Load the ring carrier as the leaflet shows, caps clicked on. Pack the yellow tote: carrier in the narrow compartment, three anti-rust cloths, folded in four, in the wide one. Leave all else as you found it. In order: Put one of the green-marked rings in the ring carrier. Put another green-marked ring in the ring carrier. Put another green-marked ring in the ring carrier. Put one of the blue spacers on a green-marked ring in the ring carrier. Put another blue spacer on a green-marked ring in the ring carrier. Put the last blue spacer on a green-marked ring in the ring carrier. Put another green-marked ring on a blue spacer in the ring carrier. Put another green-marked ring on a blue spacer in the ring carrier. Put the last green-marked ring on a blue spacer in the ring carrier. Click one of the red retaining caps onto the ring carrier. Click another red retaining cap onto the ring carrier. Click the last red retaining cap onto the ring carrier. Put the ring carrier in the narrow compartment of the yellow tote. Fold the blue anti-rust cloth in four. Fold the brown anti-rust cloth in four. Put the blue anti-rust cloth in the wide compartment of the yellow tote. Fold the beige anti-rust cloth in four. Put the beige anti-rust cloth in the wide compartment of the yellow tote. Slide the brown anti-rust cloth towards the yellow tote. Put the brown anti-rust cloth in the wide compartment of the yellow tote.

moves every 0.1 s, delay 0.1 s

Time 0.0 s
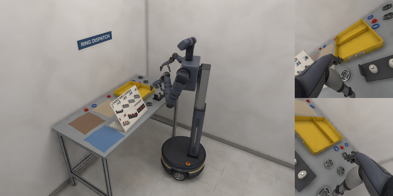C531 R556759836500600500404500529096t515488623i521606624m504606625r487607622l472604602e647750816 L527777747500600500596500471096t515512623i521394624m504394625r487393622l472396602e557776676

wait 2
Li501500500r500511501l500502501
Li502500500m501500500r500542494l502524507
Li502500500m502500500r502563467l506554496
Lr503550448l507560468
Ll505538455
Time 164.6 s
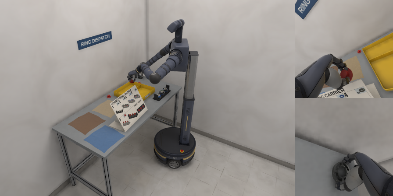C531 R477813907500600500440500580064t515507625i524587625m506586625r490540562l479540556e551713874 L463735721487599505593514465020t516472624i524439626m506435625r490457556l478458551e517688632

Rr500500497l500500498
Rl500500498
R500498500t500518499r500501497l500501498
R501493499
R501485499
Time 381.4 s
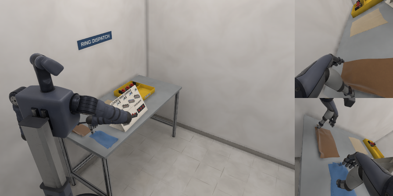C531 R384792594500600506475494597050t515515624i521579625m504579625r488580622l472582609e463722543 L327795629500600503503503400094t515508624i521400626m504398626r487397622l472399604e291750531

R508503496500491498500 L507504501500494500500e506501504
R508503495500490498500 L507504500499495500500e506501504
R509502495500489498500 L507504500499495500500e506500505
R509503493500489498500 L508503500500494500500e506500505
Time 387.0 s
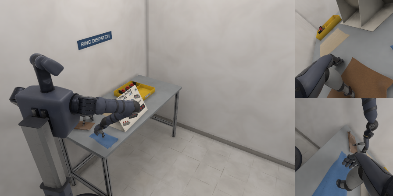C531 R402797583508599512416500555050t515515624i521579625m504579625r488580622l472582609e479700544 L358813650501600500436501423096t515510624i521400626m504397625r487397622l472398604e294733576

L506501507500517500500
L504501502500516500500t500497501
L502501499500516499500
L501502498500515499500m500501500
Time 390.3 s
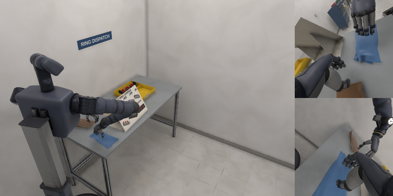C531 R401799585508599512418500557051t515514624i521580625m504580625r488580622l472583609e477702545 L374799632500600500400500503042t515477623i521423625m504418625r487415622l473416611e296726584

R499501502500501500500 L515498483500511500500
R499500502 L515498483500512500500
R499500501500501500500 L514498483500512500500
R499501502 L514498483500511500500t500498500i500501500m500501499r500501500l499495499
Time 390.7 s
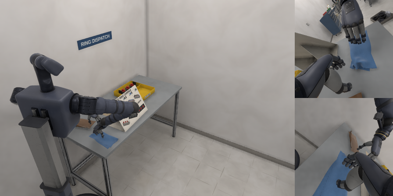C531 R400799586508599511419500558051t515514624i521580625m504580625r488580622l472583609e477703545 L380799625500600500402500520060t515490624i521416625m504416626r487415622l473416611e300726584

L515498483500511500500t500495500i500502500r500504500l499501498e512498503
R499501501500501500500 L516499484500511500500t501485499i500508500m500504499e514497504
R499501501 L521500482499511500500t500494500i500503500m500501500l500502499
R499500501 L528502479498511501500t501486498i500508500m500505500
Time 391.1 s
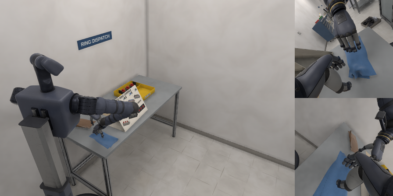C531 R400800587508599511420500559051t515514624i521580625m504580625r488580622l472583609e476704545 L387798618500600501407500537051t515484624i521419625m504417625r487418622l473418609e305726585

R499500501 L535502477499512501500t499507501i500499501m500501501
L537503477499511501500i500498500
R500501500500501500500 L533503480499510501500t499510501
L527502483499508500500
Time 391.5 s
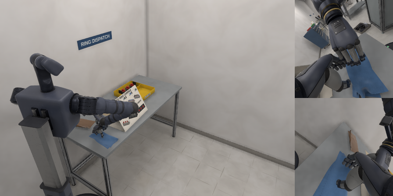C531 R399800587508599511420500560051t515514624i521580625m504580625r488580622l472583609e476704546 L400799608499600498414500552048t515483625i521421626m504420625r487419622l473417609e320725584

R499500500 L520502487499506500500e526492498
R499500501 L513501492499504500500e519491501
L507500497500502500500
hold
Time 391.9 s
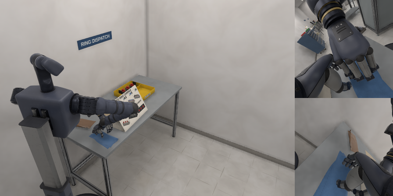C531 R399800587508599511420500560051t515514624i521580625m504580625r488580622l472583609e475705545 L410800603498600497420500560052t515487625i521420625m504420626r487419622l473417609e332722583

L501500499
hold
hold
R499503499 L499503500
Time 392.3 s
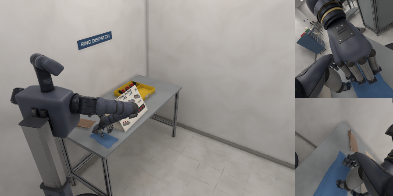C531 R399800587509599511420500560051t515514624i521580625m504580625r488580622l472583609e475704545 L411800602498600497420500560052t515487625i521420625m504420626r487419622l473417609e333722583

R499507499 L499507499500501500500
R498511499 L499511499e508497498
R498514499500501500500 L499514499e511496498
R498514499 L499514500e513497497
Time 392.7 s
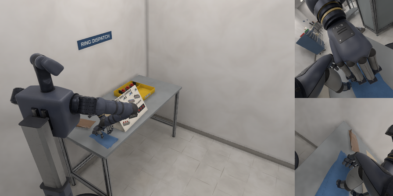C531 R399803587509599511420500560051t515514624i521580625m504580625r488580622l472583609e474707545 L410803602498600497421500561052t515487625i521420625m504420626r487419622l473417609e335722582

R499512499 L499513500e514498495
R500510499 L500510500
R500510500 L500510500
R499510500 L500508499
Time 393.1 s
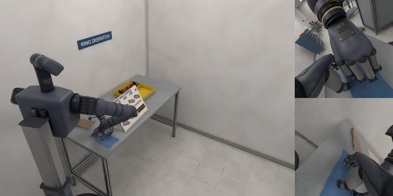C531 R398808587509599511421500561051t515514624i521580625m504580625r488580622l472583609e472711544 L410808602498600497421500561052t515487625i521420625m504420626r487419622l473417609e340720580

R500509500 L500505499
R500505500
hold
hold
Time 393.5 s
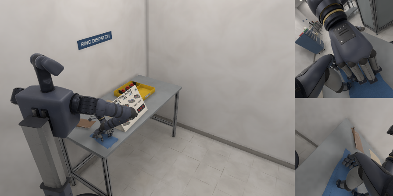C531 R398812587509599511421500561051t515514624i521580625m504580625r488580622l472583609e471713543 L410811602498600497421500561052t515487625i521420625m504420626r487419622l473417609e345720578

hold
hold
R500501500
L500502500
R500502500 L500503500
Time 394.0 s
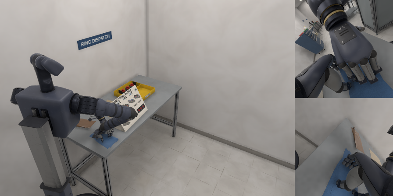C531 R398812587509599511421500561051t515514624i521580625m504580625r488580622l472583609e471713543 L410811602498600497421500561052t515487625i521420625m504420626r487419622l473417609e345720578

L500502500
R500501500 L499502499
R500501500
R500502500 L500501498
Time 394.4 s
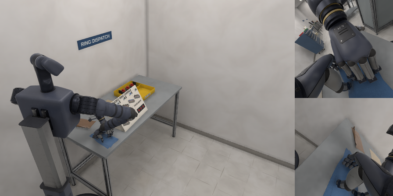C531 R398813587508599511421500561051t515514624i521580625m504580625r488580622l472583609e471714543 L410812602498600497421500561052t515487625i521420625m504420626r487419622l473417609e348719576

hold
hold
R501501500500500500500 Le512495495
R501498500 L502498500e505497499
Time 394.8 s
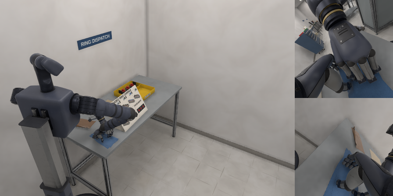C531 R398813587508599511421500561051t515514624i521580625m504580625r488580622l472583609e471714543 L409812602498600497421500561052t515487625i521420625m504420626r487419622l473417609e348719576

R500500500 L500500500
Ri500501501
hold
R500500500 L502499499
hold
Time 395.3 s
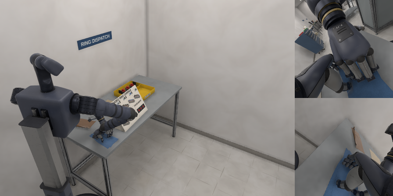C531 R398813587508599511421500561051t515514624i521580626m504580625r488580622l472583609e471714543 L409812602498600497421500561052t515487625i521420625m504420626r487419622l473417609e348719576

L501500500500500500500
hold
hold
Ri501501499 L500500500500500500500
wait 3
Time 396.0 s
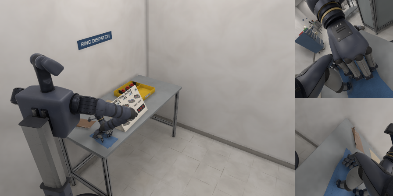C531 R398813587508599511421500561052t515514624i522581625m504580625r488580622l472583609e471714543 L408813603498600497420500560052t515487625i521420625m504419626r487419622l473417609e348719576

R500500500i499499500 Le495503502
L502498499e485508507
R500499500e503502501 Le477513510
Re505503502 Le476516511
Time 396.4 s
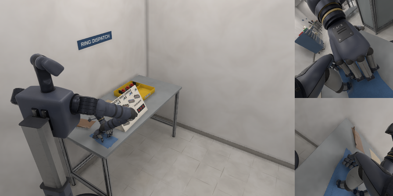C531 R398813587508599511421500561052t515514624i521580625m504580625r488580622l472583609e471714543 L409812602498600497421500561052t515487625i521420625m504419626r487419622l473417609e345720578

Re506504503 Le477517512
R500500500e506505503 Le479516512
Re506505503 Le482515510
Re505505502 Le486514508
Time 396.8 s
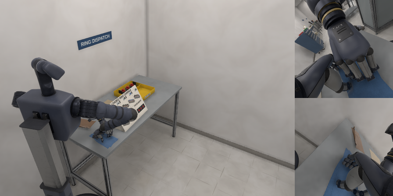C531 R398813587508599511421500561051t515514624i521580625m504580625r488580622l472583609e473716544 L409812602498600497420500561052t515487625i521420625m504419626r487419622l473417609e336727582

R500500500e504505502 L499500500e489511507
Re503504502 Le493508505
R500501500 L500501500
hold
